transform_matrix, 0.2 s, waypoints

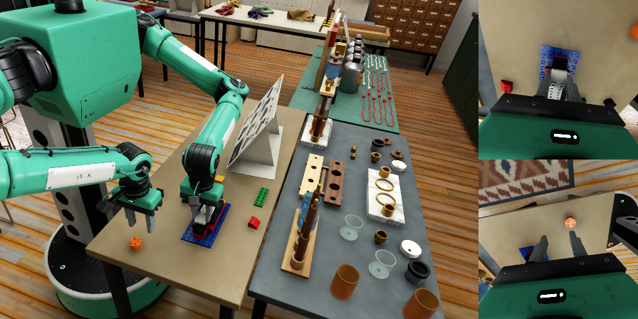R 417 -250 834, 0 0 -100, -100 -7 0, 45. L 525 -119 794, 1 0 -100, -99 -10 -1, 30. Base. Camera 824 -684 1475, -27 76 -59, 92 38 8
right matrix: 0.066 -0.998 0.002 0.417 -0.998 -0.066 0.000 -0.250 0.000 -0.002 -1.000 0.834; gripper: 0.045
left matrix: 0.101 -0.995 0.005 0.525 -0.995 -0.101 -0.002 -0.119 0.003 -0.005 -1.000 0.794; gripper: 0.030
base: 0.000 0.000 0.000

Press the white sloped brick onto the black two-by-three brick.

right matrix: 0.066 -0.998 0.002 0.417 -0.998 -0.066 -0.001 -0.250 0.001 -0.002 -1.000 0.833
left matrix: 0.100 -0.995 -0.001 0.526 -0.995 -0.100 0.006 -0.119 -0.006 0.000 -1.000 0.793; gripper: 0.000
